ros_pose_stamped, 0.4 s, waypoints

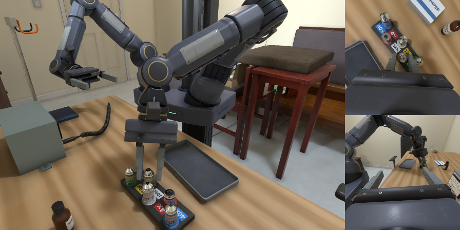R 445 -45 150, -4 100 -7, 100 4 7, 110. L 599 304 41, 39 20 -90, 57 -82 7, 32. Camera 861 565 370, -72 -53 -45, -59 81 -1
right_pose: {position: {x: 0.4448, y: -0.0447, z: 0.1499}, orientation: {x: -0.489, y: -0.544, z: -0.489, w: 0.475}}
right_gripper: {position: 0.1100}
left_pose: {position: {x: 0.5987, y: 0.3043, z: 0.0407}, orientation: {x: -0.927, y: -0.300, z: -0.222, w: 0.034}}
left_gripper: {position: 0.0317}

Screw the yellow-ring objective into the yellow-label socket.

right_pose: {position: {x: 0.4449, y: -0.0447, z: 0.1497}, orientation: {x: -0.488, y: -0.544, z: -0.489, w: 0.475}}
left_pose: {position: {x: 0.6000, y: 0.3045, z: 0.0387}, orientation: {x: -0.862, y: -0.500, z: -0.082, w: -0.007}}
